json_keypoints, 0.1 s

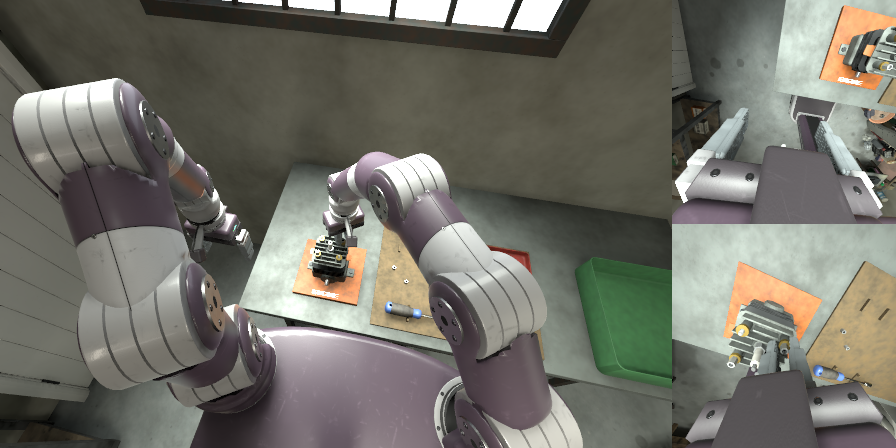R 447 89 975, 0 0 -100, 55 -83 0, 17. L 300 333 1084, -1 0 -100, 0 -100 0, 94. Base. Camera 11 17 1722, 54 11 -84, 21 -98 0
{"right": {"points": [447.4, 89.1, 1095.4, 437.1, 104.8, 975.4, 457.6, 74.0, 975.3]}, "left": {"points": [300.8, 333.7, 1203.8, 300.1, 276.2, 1084.0, 299.7, 390.2, 1083.6]}, "base": [0.0, 0.0, 0.000]}

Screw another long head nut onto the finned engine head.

{"right": {"points": [447.7, 89.2, 1095.4, 431.0, 97.8, 975.4, 463.9, 80.8, 975.3]}, "left": {"points": [300.9, 333.7, 1203.7, 300.3, 276.3, 1083.9, 299.9, 390.3, 1083.5]}, "base": [0.1, -0.1, 0.000]}
